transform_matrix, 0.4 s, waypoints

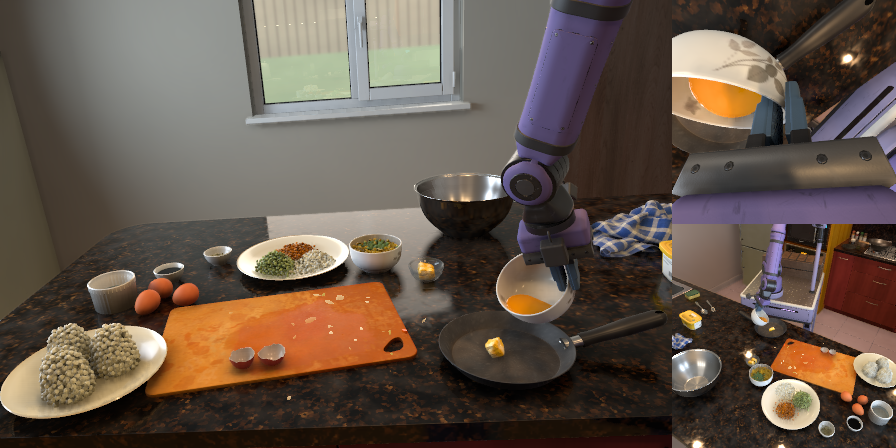R 610 -40 136, 0 -36 -93, -63 -73 28, 7. Camera -23 462 510, 92 -21 -33, -25 -97 -7
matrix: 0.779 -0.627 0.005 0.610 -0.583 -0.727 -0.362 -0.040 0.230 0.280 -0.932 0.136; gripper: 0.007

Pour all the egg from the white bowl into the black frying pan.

matrix: 0.753 -0.652 0.082 0.605 -0.478 -0.628 -0.614 -0.022 0.452 0.424 -0.785 0.145; gripper: 0.000
